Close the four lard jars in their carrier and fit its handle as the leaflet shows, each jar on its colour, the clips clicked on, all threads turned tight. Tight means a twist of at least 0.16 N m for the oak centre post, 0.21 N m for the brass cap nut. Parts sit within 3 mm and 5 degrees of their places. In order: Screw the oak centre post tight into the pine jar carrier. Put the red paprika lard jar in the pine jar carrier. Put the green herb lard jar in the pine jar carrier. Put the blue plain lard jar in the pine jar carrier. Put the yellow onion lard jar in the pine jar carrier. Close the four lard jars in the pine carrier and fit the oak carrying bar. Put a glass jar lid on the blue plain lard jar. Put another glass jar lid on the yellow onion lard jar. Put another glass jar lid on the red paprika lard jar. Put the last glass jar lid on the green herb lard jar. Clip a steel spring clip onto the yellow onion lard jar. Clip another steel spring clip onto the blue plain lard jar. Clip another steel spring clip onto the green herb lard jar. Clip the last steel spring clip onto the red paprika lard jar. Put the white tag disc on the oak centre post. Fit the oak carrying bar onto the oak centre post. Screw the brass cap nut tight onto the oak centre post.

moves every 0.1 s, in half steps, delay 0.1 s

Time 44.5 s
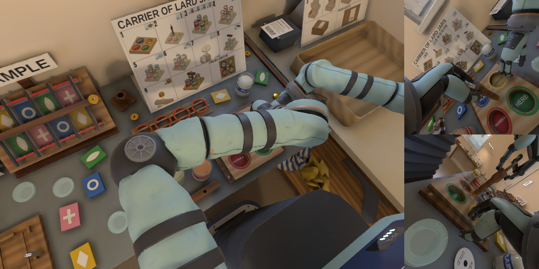C566 R564655335482598489416479450035t513515604i518563605m504563605e652604319 L542625317500600500542500409011t514477604i513443605m505462553e482572270

R496496498
hold
R499496498
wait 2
R501498497
R501502497
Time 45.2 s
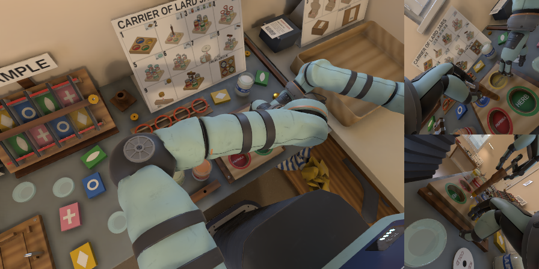C566 R563655336482598489416479450035t513515604i518563605m504563605e651604319 L542625317500600500542500409011t514477604i513443605m505462553e482572270

R498506497
R498508497m500501501
R501508497500498500500
Ri500501501
Rm500502502
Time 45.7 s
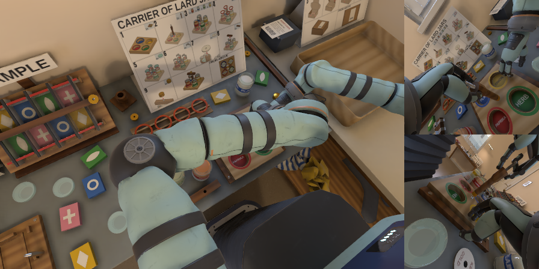C566 R563656335481598489416478450035t513515604i517563605m504562604e651605319 L542625317500600500542500409011t514477604i513443605m505462553e482572270

R501508497
Rm500503502
L497498499
L494502499504500500500
L493506497506500499500
L493506497504500500500
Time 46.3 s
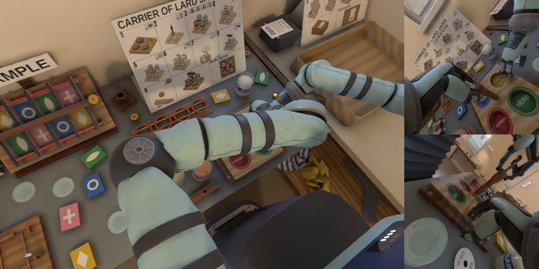C566 R563656336481597489416478450035t513515604i518564605m504563605e651605319 L541626317500600501542501409011t514477604i513443605m505462553e481572270

Rm500503502 L496508498
R498506497i501500500 L499508498
Rm500504502 L499504498
L499498498
R501506497i500501500
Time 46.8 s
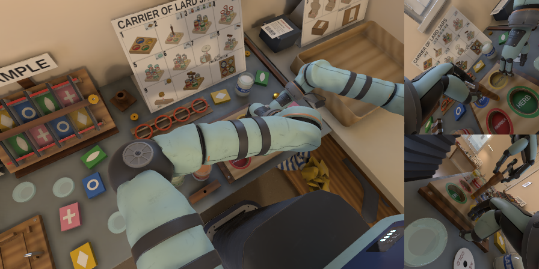C566 R563656336481598489416478450035t513515604i518563605m504562605e651605319 L541628317500600503542503409011t513477604i513443605m505462553e481574269

hold
Rm499505502
hold
Rm499505502
Rm499505503
L497498499500508500500t500487497i502514496
Ri500499500m500506503 L497498499500518500500t499488497i501513496
L499498498500528500500t499489497i501512497
L499500498500534500500
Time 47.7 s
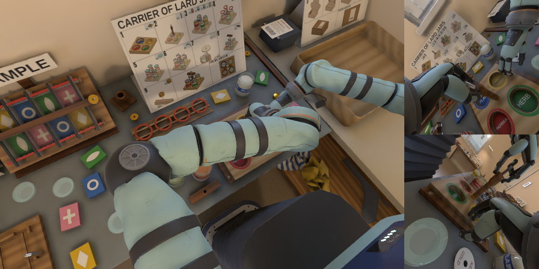C566 R563655336481598489416478450036t513515604i518564605m503563605e651605319 L540628317500600503536503407012t513477604i513443605m505462553e479575268

L497500499502540499500t499489497i502511497
L497500499502548499500t499490497
L497500499500562500500
L497500499500578500500
Rm500507502 L497500499499588498500
